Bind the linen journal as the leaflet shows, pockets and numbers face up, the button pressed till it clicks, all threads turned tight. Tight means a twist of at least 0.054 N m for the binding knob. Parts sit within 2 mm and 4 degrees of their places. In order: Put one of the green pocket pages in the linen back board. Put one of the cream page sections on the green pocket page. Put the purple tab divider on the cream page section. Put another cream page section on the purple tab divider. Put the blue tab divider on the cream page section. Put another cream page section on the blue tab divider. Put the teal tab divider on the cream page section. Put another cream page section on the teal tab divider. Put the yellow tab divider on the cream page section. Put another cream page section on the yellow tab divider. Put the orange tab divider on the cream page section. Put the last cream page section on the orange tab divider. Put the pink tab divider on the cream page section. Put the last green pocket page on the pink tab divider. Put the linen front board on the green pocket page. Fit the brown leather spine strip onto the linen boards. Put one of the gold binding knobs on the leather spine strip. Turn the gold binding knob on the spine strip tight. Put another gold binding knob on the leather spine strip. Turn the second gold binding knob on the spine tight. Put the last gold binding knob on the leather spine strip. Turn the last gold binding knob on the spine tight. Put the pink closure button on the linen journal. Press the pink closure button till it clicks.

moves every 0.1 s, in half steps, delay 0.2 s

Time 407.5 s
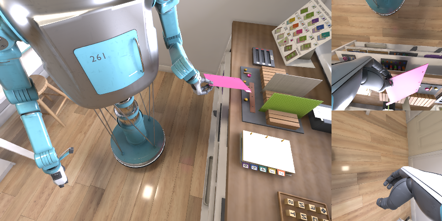C557 R366712289455584531527546415040t515519625i521574625m504575626e361613346 L554640379587526542507409541000t516459624i523449625m507448625e508614435

hold
hold
Lm499509496 B504497495
B513490483
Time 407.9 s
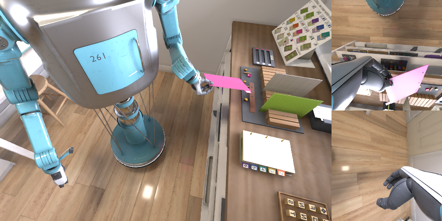C557 R366712289455584531527546415040t515519625i521574625m504575626e361613346 L555640379587526541508409541000t516459624i523449625m505447625e508614435

L500500497 B525480467
Li496517491m501510494 B534472453
B538468447
B537469448
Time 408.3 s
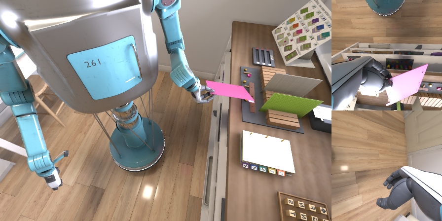C557 R357712284458584535519546413040t515519625i521574625m504575626e356613341 L553641356591526533511409540000t515459624i523449625m504448625e512614416

Li497516492m501509496 B531474457
B521483471
B508493488
hold
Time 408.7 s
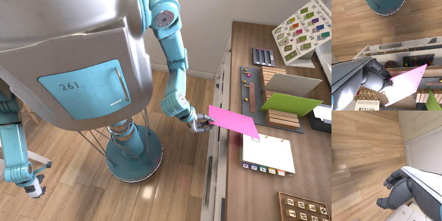C557 R342712277463584541508546412040t515519625i521574625m504575626e349613334 L545640322594526521516409538000t515459624i522449625m505448625e513614388

hold
hold
hold
hold
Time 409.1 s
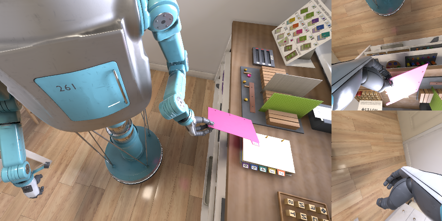C557 R342712278463584540507546411040t515519625i521574625m504575626e349613335 L546641323594526520517409538000t515459624i522449625m505448625e513614388

hold
L515510481504500495500
L531522458509498492500
L547532440513498490500
